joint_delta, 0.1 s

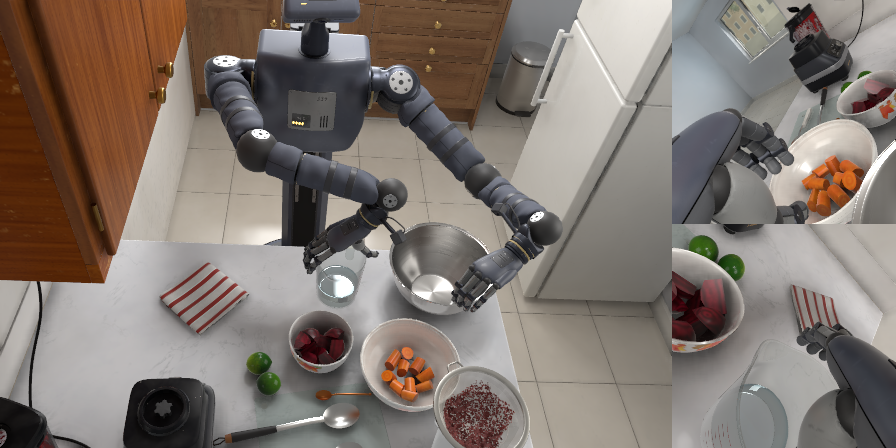R joints 96 -15 -99 63 -99 115 -33, 515 83 127, 0 1 -100, 29 -96 -1, 96, tips 15 -37 105, 21 126 110, 4 127 112, -13 127 108, -29 120 90. L joints 55 44 -15 66 95 -82 -53, 645 343 197, 24 -35 -91, -51 75 -42, 35, tips 15 -22 124, 21 -72 125, 4 -72 125, -12 -73 122, -27 -75 109. Torso joints 733. Camera 1410 -29 1235, -68 7 -73, 2 100 8

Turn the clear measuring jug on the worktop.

R504499500500500503497500t502499499i500500500m500500500r500499500l499502497 L500500500500500500500499t500500500i500500500m500501500r500500500l500500500
